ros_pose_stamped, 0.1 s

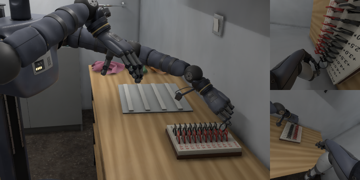R 495 -119 314, 0 0 -100, 100 0 0, 96, tips 15 -12 123, 21 106 124, 4 106 125, -13 107 122, -28 104 102. L 830 153 80, 61 27 -74, -42 91 -2, 9, tips 16 -30 124, 15 -64 125, 7 -44 67, -10 -41 60, -21 -40 54. Base. Camera 803 -914 627, -29 87 -39, 95 32 3
right_pose: {position: {x: 0.4954, y: -0.1192, z: 0.3137}, orientation: {x: -0.707, y: -0.707, z: 0.000, w: 0.000}}
right_gripper: {position: 0.0960}
right_thumb: {thumb_x: 0.0149, thumb_y: -0.0120, thumb_z: 0.1231}
right_index: {index_x: 0.0211, index_y: 0.1056, index_z: 0.1242}
right_middle: {middle_x: 0.0040, middle_y: 0.1063, middle_z: 0.1253}
right_ring: {ring_x: -0.0125, ring_y: 0.1067, ring_z: 0.1216}
right_little: {little_x: -0.0281, little_y: 0.1044, little_z: 0.1022}
left_pose: {position: {x: 0.8298, y: 0.1530, z: 0.0796}, orientation: {x: -0.206, y: 0.911, z: 0.071, w: 0.351}}
left_gripper: {position: 0.0089}
left_thumb: {thumb_x: 0.0158, thumb_y: -0.0300, thumb_z: 0.1243}
left_index: {index_x: 0.0153, index_y: -0.0636, index_z: 0.1251}
left_middle: {middle_x: 0.0067, middle_y: -0.0441, middle_z: 0.0673}
left_ring: {ring_x: -0.0097, ring_y: -0.0413, ring_z: 0.0599}
left_little: {little_x: -0.0211, little_y: -0.0400, little_z: 0.0543}
base: {forward: 0.0000, left: 0.0000, turn_left: 0.000}

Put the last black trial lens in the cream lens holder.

right_pose: {position: {x: 0.4954, y: -0.1191, z: 0.3138}, orientation: {x: -0.707, y: -0.707, z: 0.000, w: 0.000}}
left_pose: {position: {x: 0.8286, y: 0.1520, z: 0.0748}, orientation: {x: -0.207, y: 0.909, z: 0.068, w: 0.355}}
left_gripper: {position: 0.0000}
left_thumb: {thumb_x: 0.0158, thumb_y: -0.0338, thumb_z: 0.1234}
left_index: {index_x: 0.0162, index_y: -0.0597, index_z: 0.1241}
left_middle: {middle_x: 0.0066, middle_y: -0.0442, middle_z: 0.0671}
left_ring: {ring_x: -0.0098, ring_y: -0.0414, ring_z: 0.0593}
left_little: {little_x: -0.0208, little_y: -0.0401, little_z: 0.0544}
